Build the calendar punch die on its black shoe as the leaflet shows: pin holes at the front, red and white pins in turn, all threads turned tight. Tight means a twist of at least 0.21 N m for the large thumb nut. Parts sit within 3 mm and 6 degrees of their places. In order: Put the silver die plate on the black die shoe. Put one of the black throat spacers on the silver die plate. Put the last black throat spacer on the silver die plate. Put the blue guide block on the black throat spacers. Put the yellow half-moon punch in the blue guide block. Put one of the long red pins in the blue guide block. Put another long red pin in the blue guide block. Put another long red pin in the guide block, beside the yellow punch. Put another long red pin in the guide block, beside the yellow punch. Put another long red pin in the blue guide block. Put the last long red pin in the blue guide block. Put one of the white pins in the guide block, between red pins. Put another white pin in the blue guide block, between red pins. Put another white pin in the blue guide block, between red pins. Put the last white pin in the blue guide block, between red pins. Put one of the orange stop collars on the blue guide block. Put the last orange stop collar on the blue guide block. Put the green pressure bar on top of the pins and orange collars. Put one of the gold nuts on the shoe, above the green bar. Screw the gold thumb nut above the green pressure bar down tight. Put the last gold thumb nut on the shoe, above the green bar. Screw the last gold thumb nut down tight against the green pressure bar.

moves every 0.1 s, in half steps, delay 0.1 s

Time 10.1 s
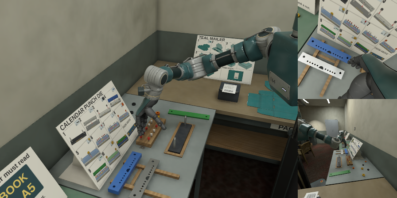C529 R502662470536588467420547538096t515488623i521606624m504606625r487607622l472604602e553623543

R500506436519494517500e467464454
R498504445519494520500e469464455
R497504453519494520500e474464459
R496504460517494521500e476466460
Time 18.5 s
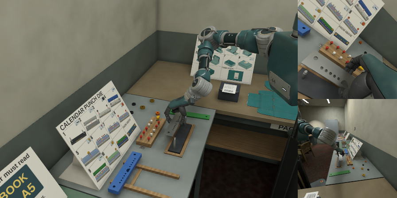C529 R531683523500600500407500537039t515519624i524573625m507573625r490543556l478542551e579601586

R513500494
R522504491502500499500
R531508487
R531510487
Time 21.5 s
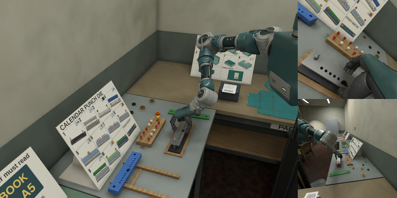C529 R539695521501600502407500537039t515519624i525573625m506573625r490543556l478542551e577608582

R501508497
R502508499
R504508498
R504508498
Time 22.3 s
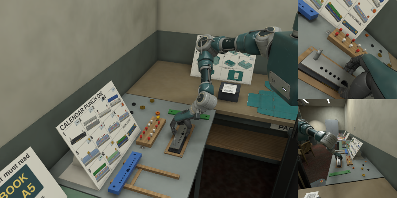C529 R539700521501600502407500537039t515519624i525573625m506573625r490543556l478542551e576610581

R501504497
R502500499
hold
hold
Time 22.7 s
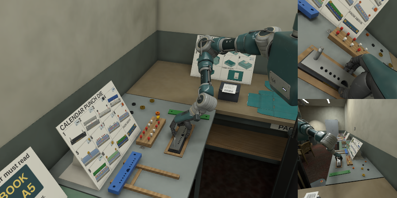C529 R539701520501600502407500537039t515519624i525573625m506573625r490543556l478542551e576611581

Rt501512498i499494499m500494499
Rt500502500i500499500m500499500
Rt500499500i500501500m500501500
R502496499t500499500i500502500m500502500
R501490497t500499500i500502500m500502500
R503486496t500496500i500504500m500504500r500499501l500499501
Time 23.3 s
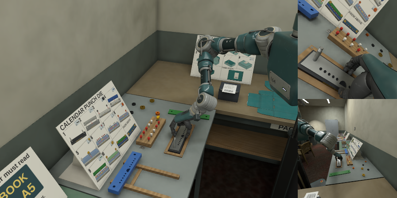C529 R538700521501600502407500537042t515518624i525575625m506575625r490543556l478542551e576610581

R504486498t500491500i500509500m500509500r500499502
R502486499i499509500m500509500r500498506l501498505
Rt500494500r500499504l501499504
Rr500498506
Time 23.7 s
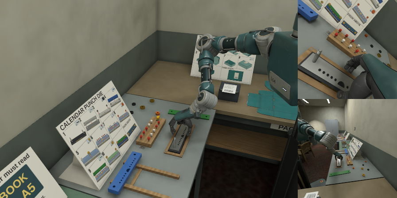C529 R539698521501600502407500537060t515509624i524584625m506585625r490541560l479540555e577609582

Rt500499500r500499505l500500502
hold
Rr500500501l500500502
Rt500498500i499504500m500495498l500500502
Rt500492501i497510501m499481490
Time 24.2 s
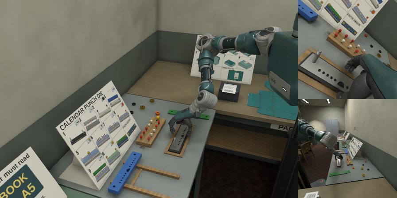C529 R538698521501600502407500537062t515508624i524585625m506585625r490540565l478540558e577609582

Rt500485500i494515500m499463470r500500501
Rt500483499i494513499m500466456l501500501
Rt500488498i495510498m501481463
hold
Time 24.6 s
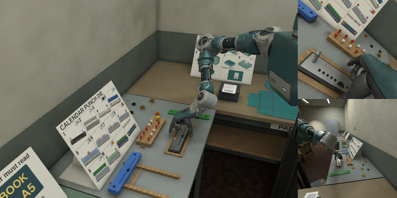C529 R538698521501600502407500537067t515491624i517602625m505545586r490540566l479539559e577609582

Rm501500493
hold
R502494499t500502501i499497501m500500499
R496478506t500508501i499492501
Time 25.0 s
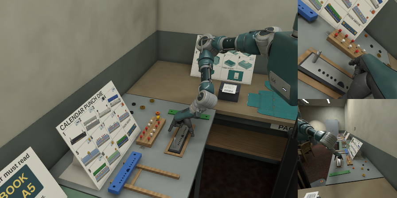C529 R539698521501600502407500537071t515488623i516604624m507544574r490540566l479540559e577609582

R485460520t500511501i500488501e514466520
R469458546497508504500t500513501i500488497e526456530
R452468570495516504500i500489491
R441480584495522504500i501488484
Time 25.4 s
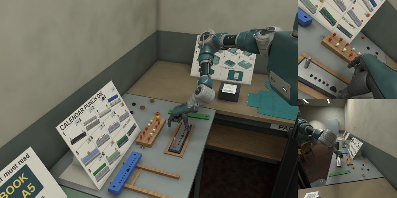C529 R533690528499600500408499540049t515501626i515589624m506544574r490540566l479540559e581602587

R436490587495522504500t500501497i501491486
R436496587494522505500t500505493i500497493
R436498589495522507500t500510485i500499497
R437498591496522506500t500511484e507486505
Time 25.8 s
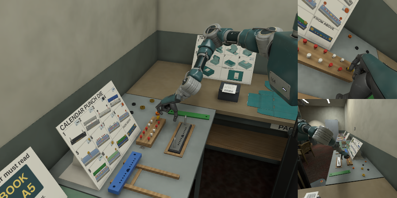C529 R519689546496600496416499555038t516507621i516578609m506544574r490540566l479540559e587598591

R437500591495522504500t501507497i501496498m500500499
R435498590494524505500t499496504i500499500m500501500
R435498591495524507500t500501497i500501501m500500501
R435498590496522506500t499503497i500498500m500500499r500500499
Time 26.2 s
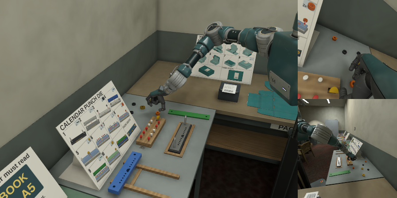C529 R505689566492599493427499568031t516513614i516576607m506544574r490540566l479540559e586597591

R436500589496522506500t500500496i500501500m500499500r499500500
R436500589496522506500t499498500i500500499e470506484
R438502588495522504500t501500497i500502500m500500501r500500501
R440508583495522504500
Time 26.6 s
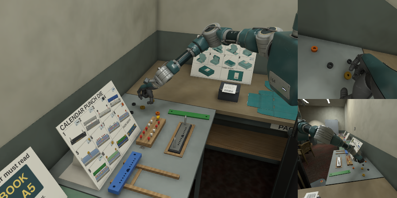C529 R491689586487599491439499579030t515515610i516576607m506543574r490540566l479540559e581598588

R446522575496520506500
R456540561498518505500
R469556546497514504500
R482560527
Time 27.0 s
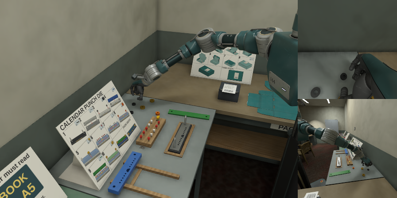C529 R479695601482598490450500587029t516516607i516577607m506544575r490540566l479540559e571606579

R495554512
R501534502
hold
hold
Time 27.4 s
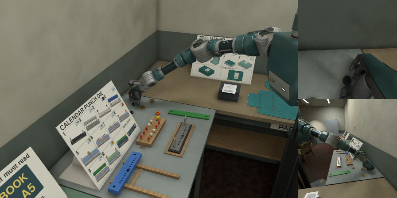C529 R477705604482598490452500588029t516516607i516577607m506544575r490540566l479540559e568612573

hold
hold
hold
R505496496
hold
